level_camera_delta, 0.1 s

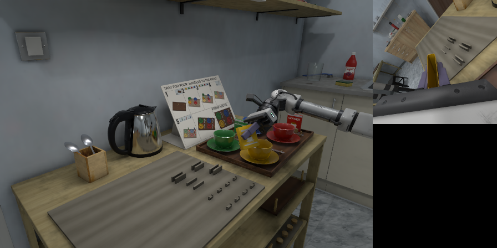R 190 316 755, -71 42 -56, -38 45 81, 16. Base. Camera 461, 0 34 94, 100 1 0

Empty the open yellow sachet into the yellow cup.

R449501472512488510498 B500500500
